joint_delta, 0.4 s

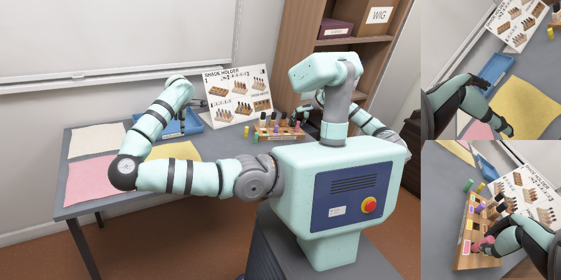R joints 56 61 -17 97 109 -90 11, 592 -255 84, -1 3 -100, 66 75 1, 13, tips 14 27 104, 18 51 105, 4 53 105. L joints 7 95 41 125 119 -100 71, 450 364 231, 0 0 -100, -100 0 0, 81, tips 13 10 103, 18 -89 104, 3 -89 105. Torso joints 119. Base. Camera -341 476 707, 79 -23 -56, -25 -97 4

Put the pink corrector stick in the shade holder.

R488493500498488511488487t501511497i499493498m501496499 B500500500
